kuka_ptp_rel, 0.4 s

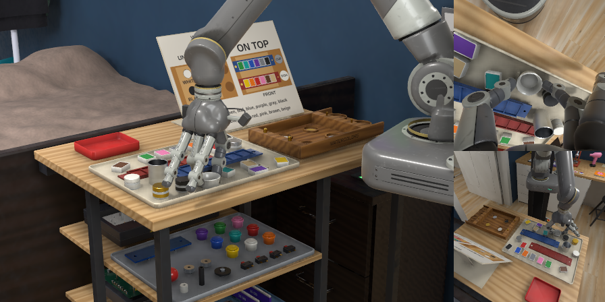R joints -9 28 12 113 -18 45 -82, 523 174 34, 0 3 -100, -10 99 3, 50, tips 0 -38 176, 30 124 158, 0 36 178, -30 124 158. Torso joints 703. Camera -444 1458 639, 55 -77 -33, -82 -58 -1

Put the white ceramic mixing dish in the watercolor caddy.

PTP_REL {A1 1.38, A2 -4.84, A3 1.01, A4 -0.65, A5 -0.35, A6 6.40, A7 -3.31}
GRIP(34.6)
SET_thumb({thumb_x 0.0, thumb_y 1.0, thumb_z 0.1})
SET_index({index_x 0.0, index_y -5.4, index_z 3.8})
SET_middle({middle_x 0.0, middle_y -1.3, middle_z -0.8})
SET_ring({ring_x 0.0, ring_y -5.4, ring_z 3.8})
